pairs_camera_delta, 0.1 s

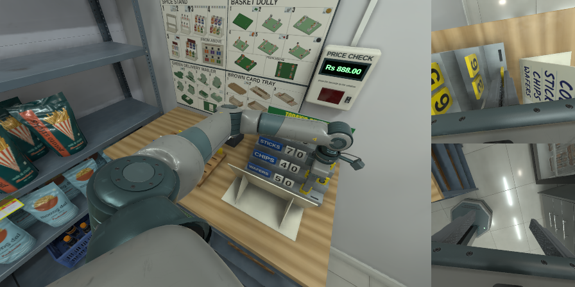R 551 346 38, 0 76 65, 54 55 -64, 128. L 362 174 669, 0 76 65, -55 55 -64, 5. Base. Head 57 41. Camera 640, 0 -76 -65

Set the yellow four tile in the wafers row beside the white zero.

R: position x=+0 y=+0 z=+0 rotation rx=+0.0 ry=+0.0 rz=+0.0 | L: position x=+0 y=+7 z=+7 grip=+13 | base forward=+0 left=+0 turn_left=+0.0
